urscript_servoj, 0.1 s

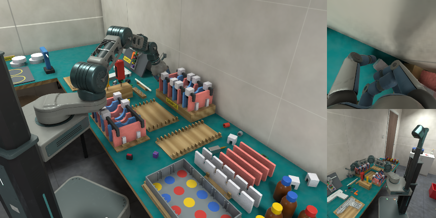R joints 52 -55 61 62 19 36 130, 756 -187 32, 34 -25 -91, -75 -65 -11, 46, tips 0 -33 158, -14 0 132, 0 33 158, 23 0 97. Torso joints 532. Base. Camera -512 -785 699, 77 37 -53, 44 -90 1
servoj([0.8996, -0.9629, 1.0569, 1.0829, 0.3371, 0.6282, 2.2635])
rq_move(181)
set_thumb([0.000, -0.033, 0.158])
set_index([-0.014, 0.000, 0.132])
set_middle([0.000, 0.033, 0.158])
set_ring([0.023, 0.000, 0.097])
set_torso([0.532])
set_base([0.000, 0.000, 0.0000])

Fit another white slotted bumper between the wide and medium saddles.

rq_move(189)
set_thumb([0.000, -0.030, 0.158])
set_index([-0.016, 0.000, 0.130])
set_middle([0.000, 0.030, 0.158])
set_ring([0.023, 0.000, 0.098])
set_base([0.000, 0.000, -0.0004])
